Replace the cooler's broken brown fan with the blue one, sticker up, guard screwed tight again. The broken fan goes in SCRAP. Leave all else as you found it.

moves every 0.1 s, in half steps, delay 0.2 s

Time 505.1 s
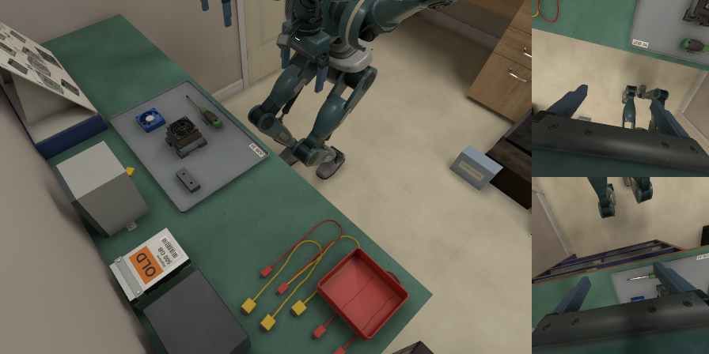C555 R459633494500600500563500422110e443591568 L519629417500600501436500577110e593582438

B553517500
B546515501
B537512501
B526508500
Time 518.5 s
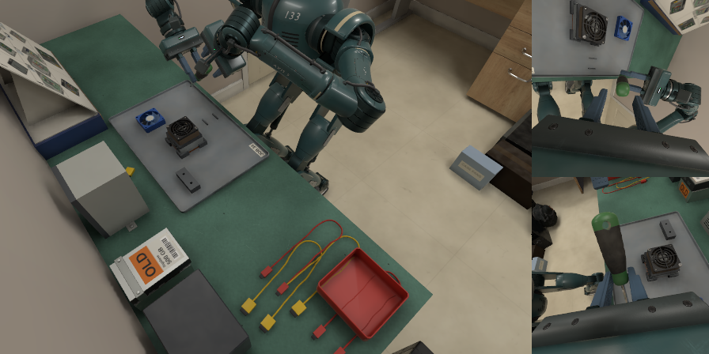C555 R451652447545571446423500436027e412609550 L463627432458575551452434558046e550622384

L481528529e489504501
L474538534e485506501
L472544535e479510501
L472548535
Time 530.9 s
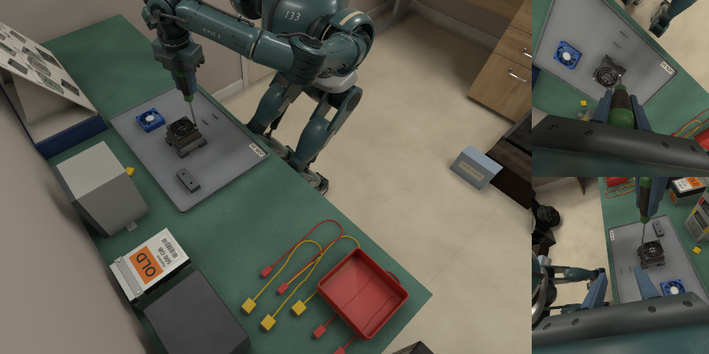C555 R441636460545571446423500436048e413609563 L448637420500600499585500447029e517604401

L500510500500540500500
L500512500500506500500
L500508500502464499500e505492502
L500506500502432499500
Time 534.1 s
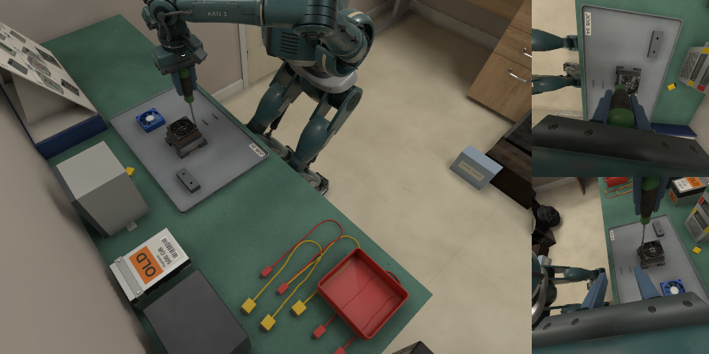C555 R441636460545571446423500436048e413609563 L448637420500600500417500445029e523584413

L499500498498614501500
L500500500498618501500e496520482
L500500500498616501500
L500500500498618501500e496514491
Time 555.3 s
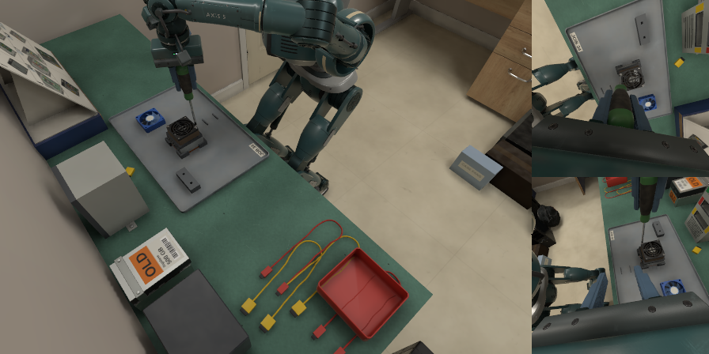C555 R441636460545571446423500436048e413609563 L448636420500600501400500496029e522588410

L500500500497618499500
L502500499498616501500
L502500499500618500500e497518488
L502500499499618498500
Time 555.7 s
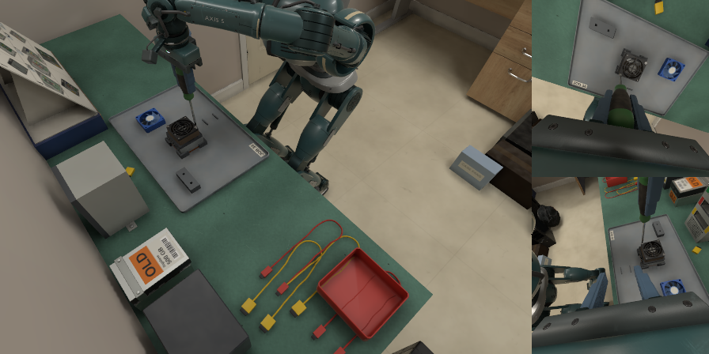C555 R441636460545571446423500436048e413609563 L448636420500600500434500575029e521591407

L500498500497618499500
L499500498498618501500e496518491
L499500498500618500500
L499500498500618500500e495516494
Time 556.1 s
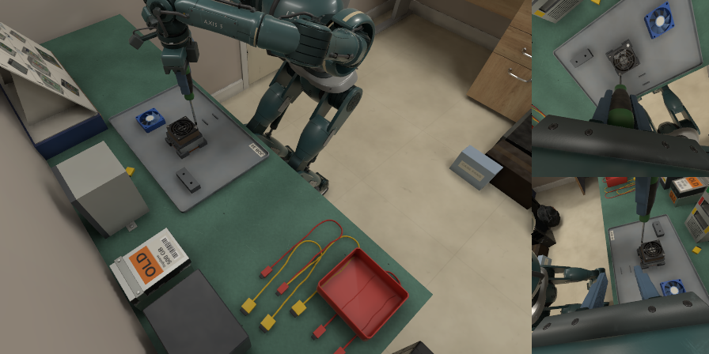C555 R441636460545571446423500436048e413609563 L448636420501600500517500599029e520596405

L499500498498618501500
L500500500498618501500e495514494
L498500501498620501500
L498500501500618500500e494514496
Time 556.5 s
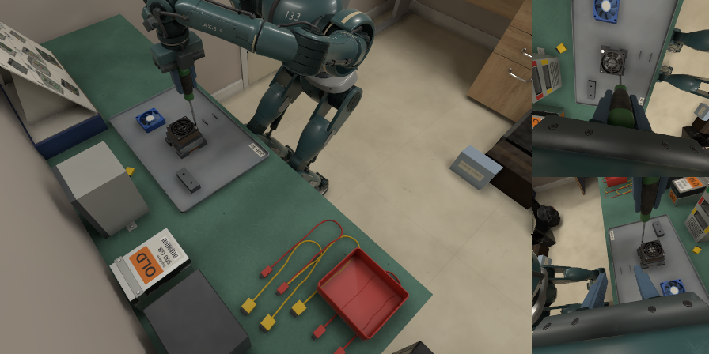C555 R441636460545571446423500436048e413609563 L448636419500600499587500549029e519599403

L500500500499618498500
L498498501498614501500
L498502501498594501500e496510497
L499504498500570500500e502498499
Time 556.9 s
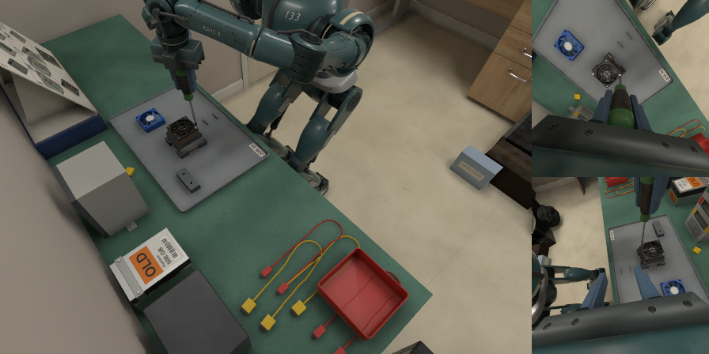C555 R441636460545571446423500436048e413609563 L448636419500600500596500472029e518603402

L500508500500538500500
L500510500500508500500
L500508500500464500500
L500504500502432499500e504490503
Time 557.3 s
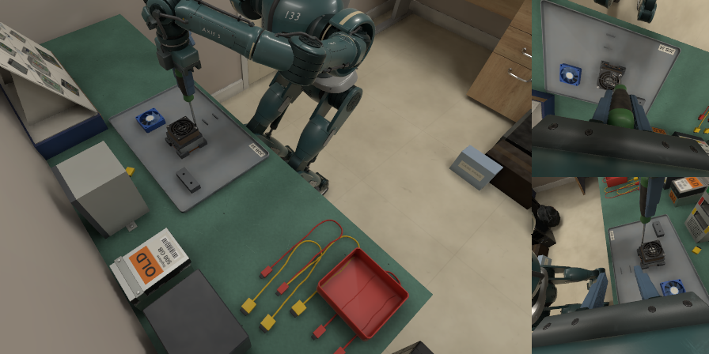C555 R441636460545571446423500436048e413609563 L448636420500600499568500427029e517604401

L500504500502448499500
L500504500500480500500
hold
hold
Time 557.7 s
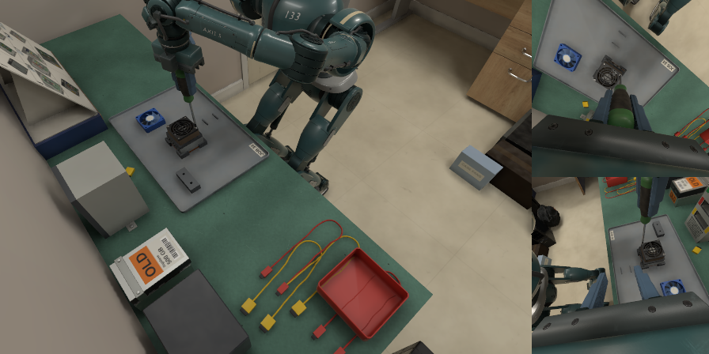C555 R441636460545571446423500436048e413609563 L448637419499600500588500453029e518603402

L500504500502458499500
L502504499502414499500
L503504501502392499500e507482506
L503504501502384499500
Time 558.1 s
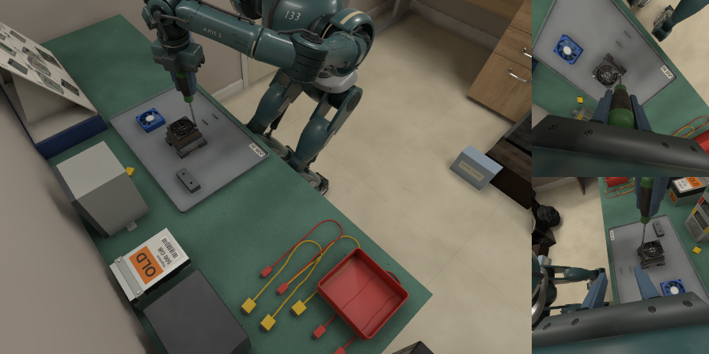C555 R441636460545571446423500436048e413609563 L448637419499600500596500474029e518602402

L501504502501382497500
L501504502501380497500e502484508
L501504502502382499500
L503504501502380499500e506482508
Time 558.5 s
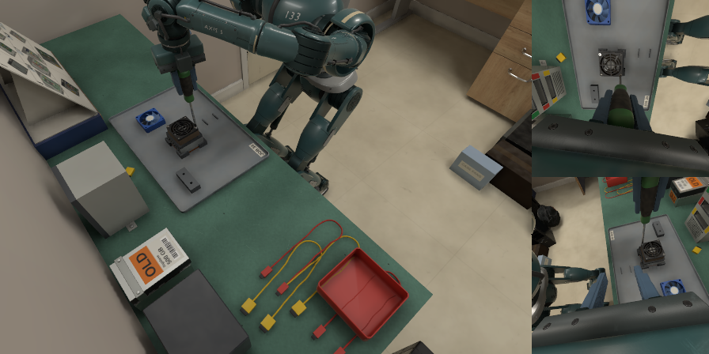C555 R441636460545571446423500436048e413609563 L448637420500600499583501556029e520599403

L501504502504382498500
L501504502504380498500e504478514
L501504502502382499500
L500504504502382499500
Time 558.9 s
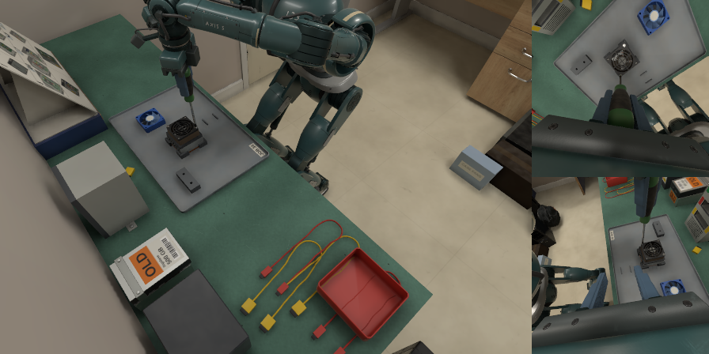C555 R441636460545571446423500436048e413609563 L448637420500600500508500600029e521595404

L499504503504382498500e501480515
L499504503504380498500
L499504503504380498500e503478516
L499504503502380499500
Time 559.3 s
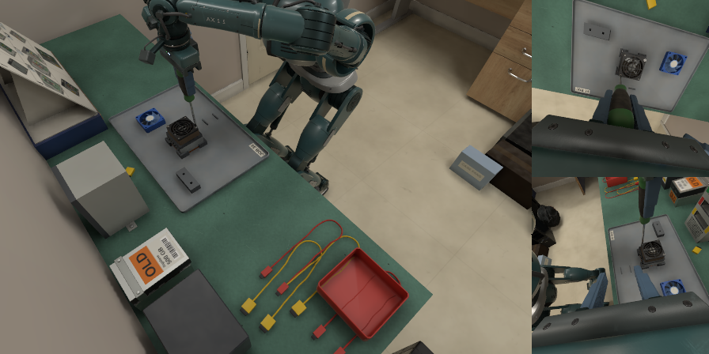C555 R441636460545571446423500436048e413609563 L448637420500600500428500569029e522591407

L499504503502382499500e502478519
L498504501503380501500
L500504500503380501500e502492508
L500504500503390501500
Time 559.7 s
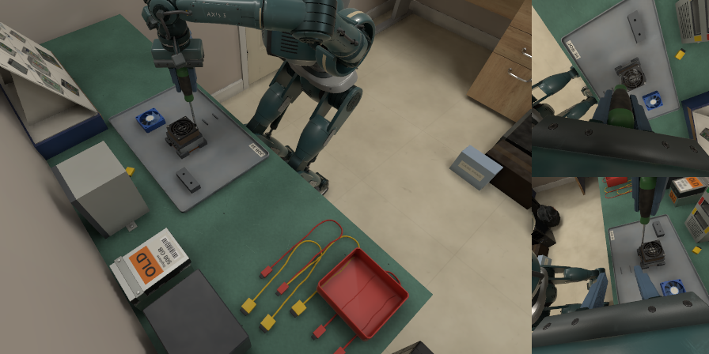C555 R441636460545571446423500436048e413609563 L448637420500600500401500487029e523586411

L498504501502432499500
L498504501502474499500
hold
hold
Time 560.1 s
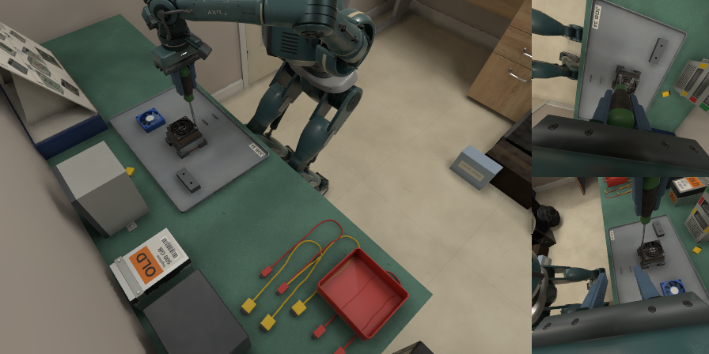C555 R441636460545571446423500436048e413609563 L448637420500600500428500430029e523584413

L500496500
L500490500
L501486502
L501486502500508500500
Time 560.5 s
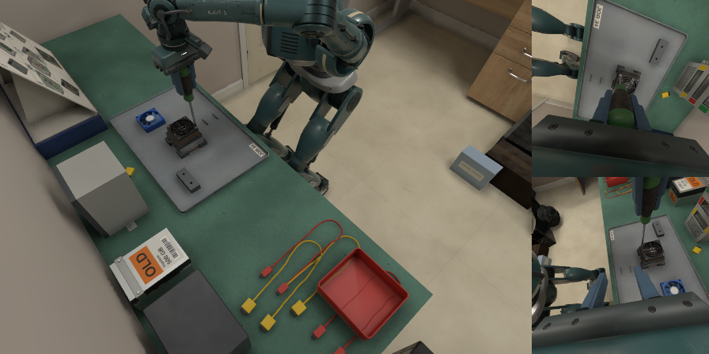C555 R441636460545571446423500436048e413609563 L448637420500600500429500430029e523584413

L498488501500546500500e497502499
L496492502498588501500e494512492
L495496503498606501500e490520487
L494498501497608499500
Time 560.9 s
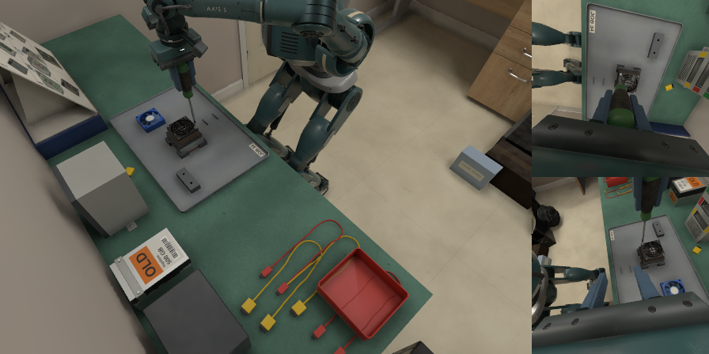C555 R441636460545571446423500436048e413609563 L448634420500600501414500449029e523584413

L491500500499608498500
L487502500500608500500e481520493
L483502501500610500500e482516500
L483500501498608501500e479518501
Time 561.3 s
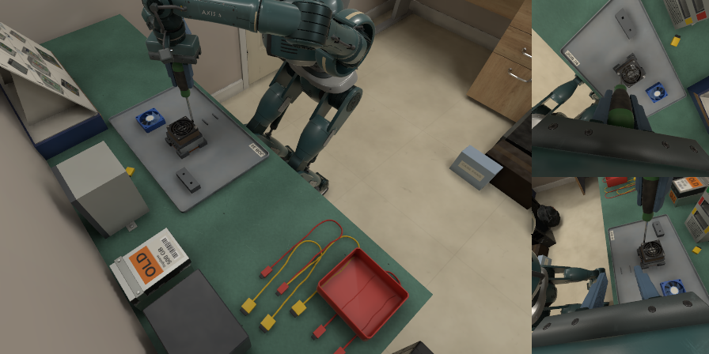C555 R441636460545571446423500436048e413609563 L446634421500600500402500517029e520589410

L480500501498608501500e477522502
L478500500498610501500e476520505
L478500500497608499500e475520508
L479500501497608499500e474518510
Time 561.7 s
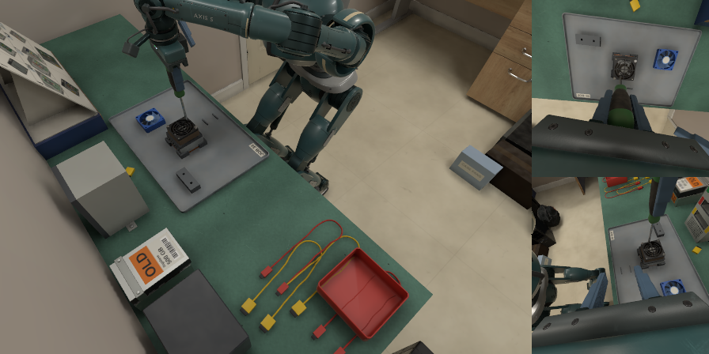C555 R441636460545571446423500436048e413609563 L442634421500600501455500589029e515593410

L478500500498610501500e476518509
L475502499500610500500e474516515
L475500499500610500500e473514517
L476500500498608501500e475514518
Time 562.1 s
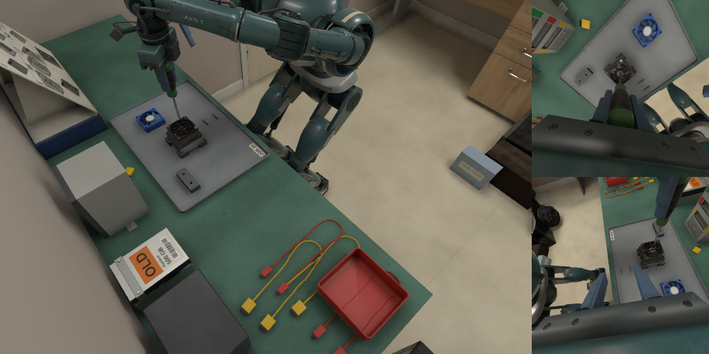C555 R441636460545571446423500436048e413609563 L437634421500600500525500597029e510597412

L479500501498610501500e475514518
L478500500498610501500e476512520
L478500500498610501500e479510521
L481500502498610501500e481508520
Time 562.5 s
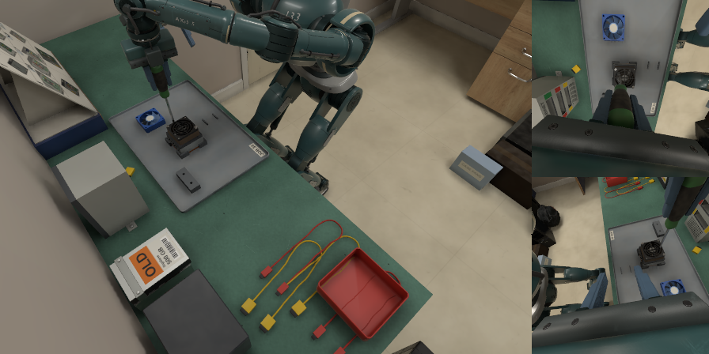C555 R441636460545571446423500436048e413609563 L432634421500600500588500547029e504601416

L485500501498610501500e483508515
L487500502498610501500e485506514
L490500502498608501500e487504510
L492500502498600501500e491504509
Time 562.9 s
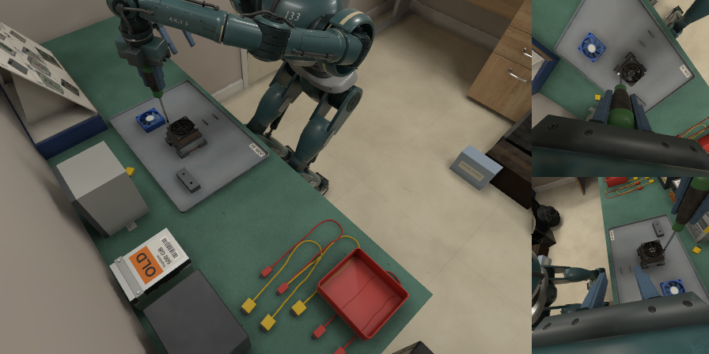C555 R441636460545571446423500436048e413609563 L427634421500600500590500457029e499603421

L497500499500562500500
L500500500500522500500
hold
hold
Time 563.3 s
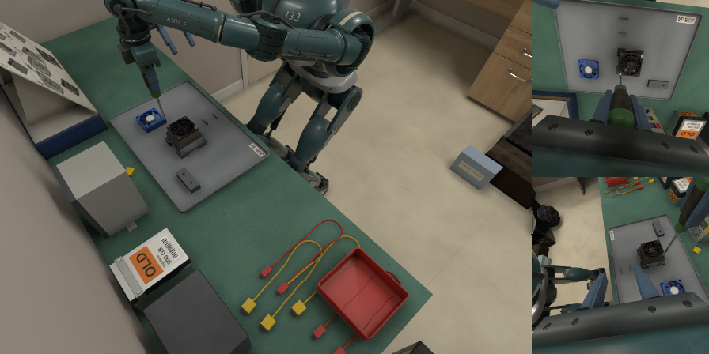C555 R441636460545571446423500436048e413609563 L426634421499600500553500415029e498604423

hold
L501502502
L502506504
L502512504
L501514502
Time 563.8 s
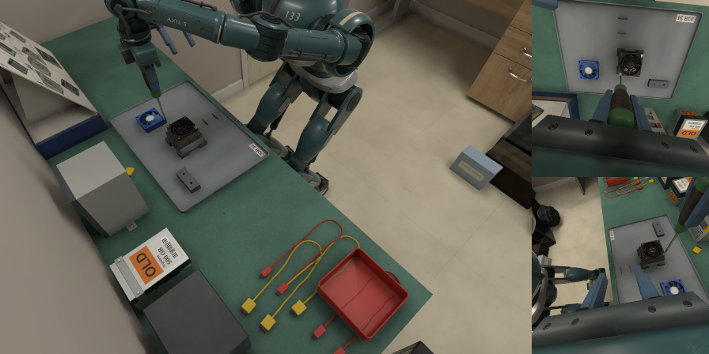C555 R441636460545571446423500436048e413609563 L426635421499600500551500414029e498604422

L500512500
L500508500
L500508500
L500510500500494500500
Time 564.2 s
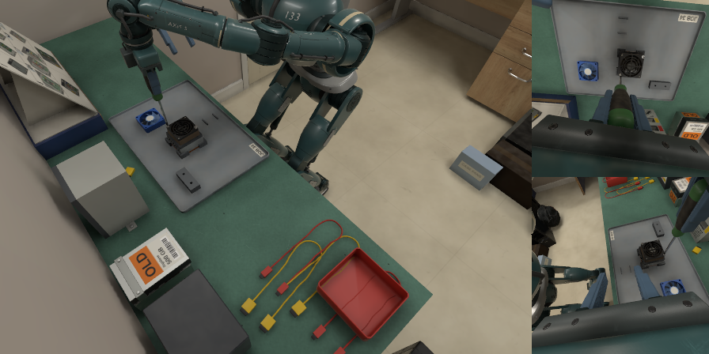C555 R441636460545571446423500436048e413609563 L426637422499600500551500414029e499605420

L500508500502462499500
L500508500502434499500
L500508500501448497500
hold
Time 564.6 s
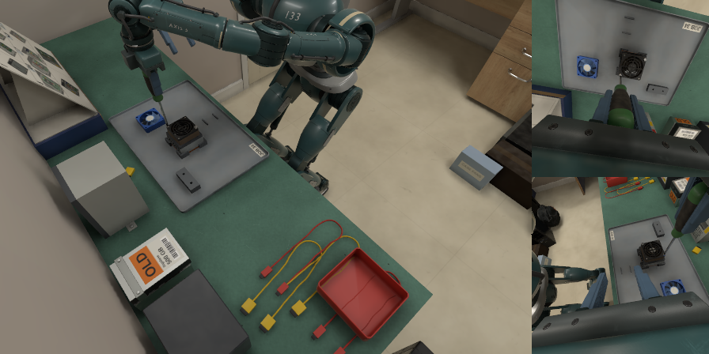C555 R441636460545571446423500436048e413609563 L426638422499600499561500421029e499605419

hold
hold
L500506500502458499500e500496500
L499504498502414499500
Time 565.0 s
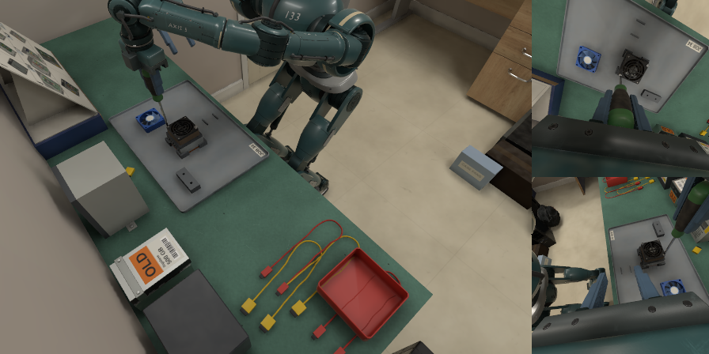C555 R441636460545571446423500436048e413609563 L426638422499600499577500436029e499605420

L500504500502392499500
L502504499502384499500e501494502
L503504501502382499500
L503506501502382499500
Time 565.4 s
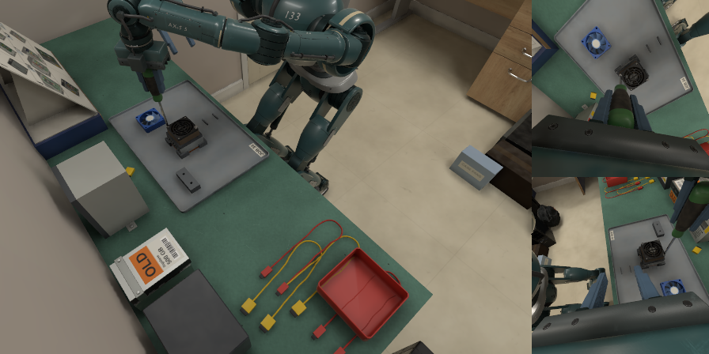C555 R441636460545571446423500436048e413609563 L426638422500600499600500494029e499605420

L501506502502382499500e501494502
L501506502502382499500
L501506502502380499500
L501506502504380498500e500496504
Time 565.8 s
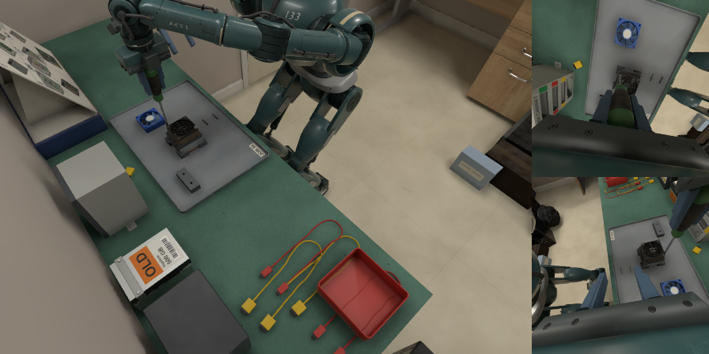C555 R441636460545571446423500436048e413609563 L427638422499600499576501565029e500603420

L501506502504380498500
L501506502504380498500
L499506503502382499500e500494504
L499506503504382498500
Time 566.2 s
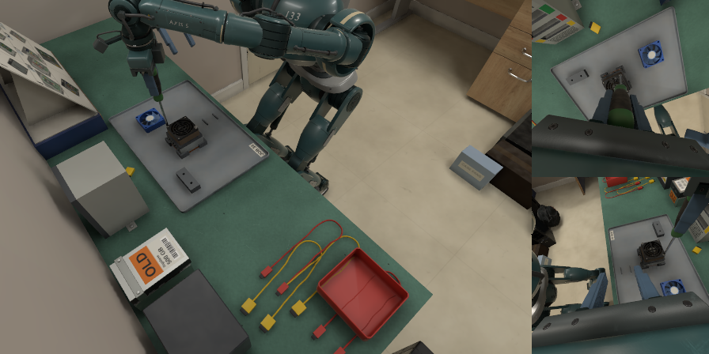C555 R441636460545571446423500436048e413609563 L427638422500600500496500600029e500602421

L499506503504380498500
L499506503504382498500e500494504
L499506503502382499500
L499506503502380499500
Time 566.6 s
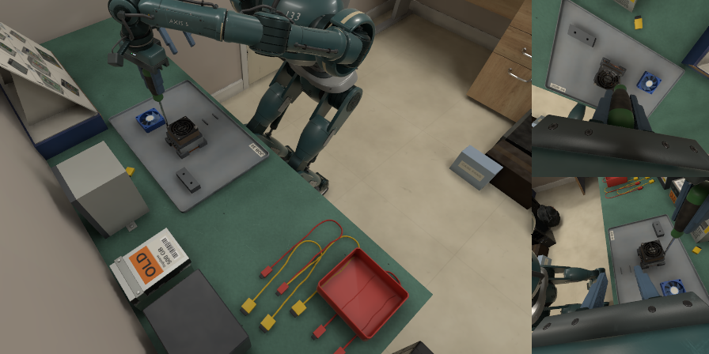C555 R441636460545571446423500436048e413609563 L427638422500600500413500550029e500601421

L498506501504380498500e502496508
L498504501504390500500
L499498503502432499500
L501490502502484499500
